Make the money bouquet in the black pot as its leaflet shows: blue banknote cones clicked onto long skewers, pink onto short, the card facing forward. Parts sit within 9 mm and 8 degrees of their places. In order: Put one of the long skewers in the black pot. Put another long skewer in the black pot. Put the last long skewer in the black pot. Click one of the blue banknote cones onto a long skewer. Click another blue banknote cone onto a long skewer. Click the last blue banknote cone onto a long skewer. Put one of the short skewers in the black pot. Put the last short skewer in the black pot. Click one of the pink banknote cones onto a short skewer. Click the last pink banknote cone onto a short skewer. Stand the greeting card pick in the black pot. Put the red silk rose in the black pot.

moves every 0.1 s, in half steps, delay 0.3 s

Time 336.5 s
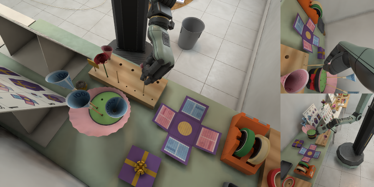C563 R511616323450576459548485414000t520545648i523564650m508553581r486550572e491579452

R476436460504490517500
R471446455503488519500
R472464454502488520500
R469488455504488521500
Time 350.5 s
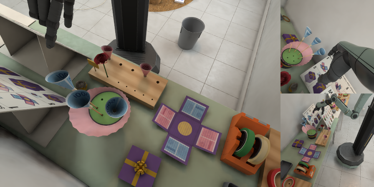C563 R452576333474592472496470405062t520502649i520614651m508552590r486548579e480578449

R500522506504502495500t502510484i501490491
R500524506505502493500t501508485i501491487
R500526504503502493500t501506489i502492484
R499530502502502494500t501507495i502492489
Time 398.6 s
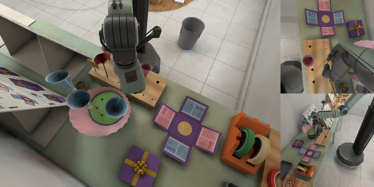C563 R499626333484578561532562429004t522540629i524573630m508552589r487548580e489556403

R522454479494470482500
R523456481492472482500
R519460484493472480500
R515468489492472482500
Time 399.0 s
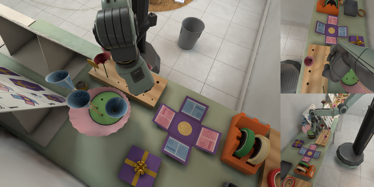C563 R502618328481582554556554437004t522540629i524573630m508552589r487548580e488552399

R510476491492472482500
R507484494491472481500
R503492497490472483500
R501500503489474485500
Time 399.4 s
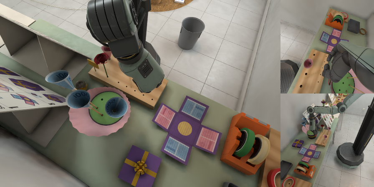C563 R507609324481588545575542449004t522540629i524573630m508552589r487548580e488549396

R498508506487474484500
R492518510488474482500
R487524512488474482500
R483532515485476483500
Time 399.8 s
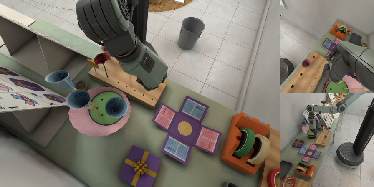C563 R508608322485593533589527465004t522540629i524573630m508552589r487548580e486549396

R482540517485476485500
R481546520485476485500
R477554523485476485500
R475558524485478485500
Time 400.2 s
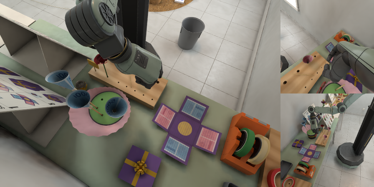C563 R506613324492597521598512482004t522540629i524573630m508552589r487548580e483552399

R473556523486480486500
R475550520487482488500
R482542518490486492500
R488530513493492495500
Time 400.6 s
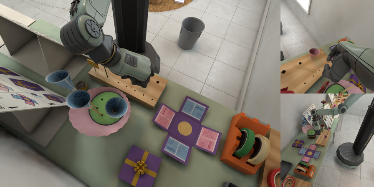C563 R501625329501600508600499499004t522540629i524573630m508552589r487548580e478556404

R493512506
R497502501
hold
hold
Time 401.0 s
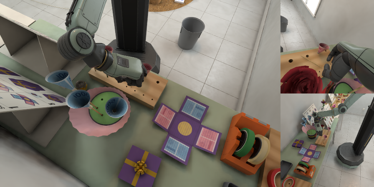C563 R497634332508600501599492510004t522540629i524573630m508552589r487548580e475558406

R502518501500498500500
R502538501500496500500
R502540501500496500500
R500532500
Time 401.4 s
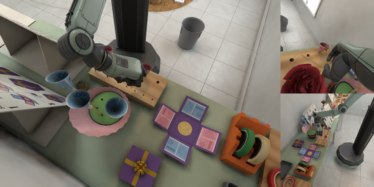C563 R497634332507600501599492510004t522540629i524573630m508552589r487548580e475558406

R500526500
R500518500
R500510500
hold
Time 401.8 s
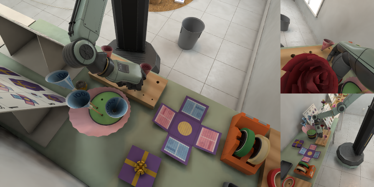C563 R497642332508600501599492513004t522540629i524573630m508552589r487548580e475553401

hold
hold
hold
R500502500
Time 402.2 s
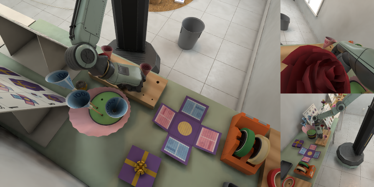C563 R497645332508600501599492512004t522540629i524573630m508552589r487548580e474551398

R500504500
R500504500
R500504500
R502504501
R502504501
